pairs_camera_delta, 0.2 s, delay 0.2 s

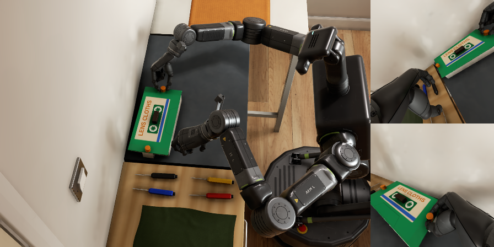R -87 -140 1705, 9 94 32, -99 10 -2, 9, tips 16 30 124, 15 63 125, 7 45 63, -10 43 56, -22 41 51. L 19 81 1456, 4 55 84, 99 7 -8, 56, tips 15 -11 124, 24 -82 125, 6 -82 125, -10 -40 66, -21 -39 60. Base. Camera 1399, -4 -55 -84

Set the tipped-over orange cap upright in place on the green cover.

R: position x=-1 y=-9 z=-12 rotation rx=+5.3 ry=-0.6 rz=+0.5 grip=+13 thumb thumb_x=-1 thumb_y=-7 thumb_z=+0 index index_x=+0 index_y=+10 index_z=+0 middle middle_x=+0 middle_y=-2 middle_z=+8 ring ring_x=+0 ring_y=-2 ring_z=+8 little little_x=+1 little_y=-2 little_z=+6 | L: position x=+0 y=+0 z=+0 grip=+1 thumb thumb_x=+0 thumb_y=+0 thumb_z=+0 index index_x=+0 index_y=+0 index_z=+0 middle middle_x=+0 middle_y=+0 middle_z=+0 ring ring_x=+0 ring_y=+0 ring_z=-1 little little_x=+0 little_y=+0 little_z=+0 | base forward=+0 left=+0 turn_left=+0.0
